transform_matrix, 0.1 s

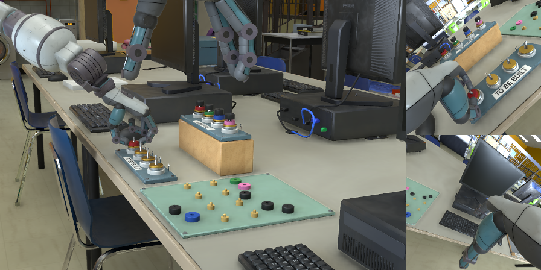R 585 -420 342, 0 0 -100, 100 0 0, 119, tips 21 -14 152, 30 130 154, 6 130 155. L 580 414 25, 3 1 -100, -100 4 -3, 12, tips 25 -35 133, 26 -80 135, 9 -55 79. Base. Camera 459 -1159 428, 19 95 -23, 98 -20 1
right matrix: 0.000 1.000 -0.001 0.585 1.000 0.000 0.000 -0.420 0.000 -0.001 -1.000 0.342; gripper: 0.119; thumb: 0.021 -0.014 0.152; index: 0.030 0.130 0.154; middle: 0.006 0.130 0.155
left matrix: -0.036 -0.999 0.034 0.580 -0.999 0.036 0.005 0.414 -0.007 -0.033 -0.999 0.025; gripper: 0.012; thumb: 0.025 -0.035 0.133; index: 0.026 -0.080 0.135; middle: 0.009 -0.055 0.079
base: 0.000 0.000 0.000

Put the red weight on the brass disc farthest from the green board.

left matrix: -0.036 -0.999 0.034 0.580 -0.999 0.036 0.006 0.414 -0.007 -0.034 -0.999 0.026; gripper: 0.009; thumb: 0.025 -0.037 0.132; index: 0.026 -0.077 0.134
